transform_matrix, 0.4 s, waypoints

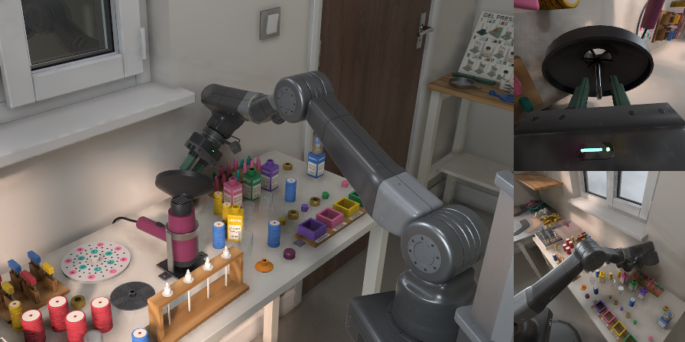R 692 384 73, -32 65 -68, -45 53 72, 34. Base. Camera -715 583 831, 85 -24 -46, -26 -96 2
matrix: -0.835 -0.445 -0.324 0.692 -0.538 0.533 0.653 0.384 -0.118 0.719 -0.684 0.073; gripper: 0.034
base: 0.000 0.000 0.000

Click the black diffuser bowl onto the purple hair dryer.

matrix: -0.832 -0.446 -0.329 0.692 -0.542 0.530 0.652 0.384 -0.117 0.721 -0.683 0.073; gripper: 0.000
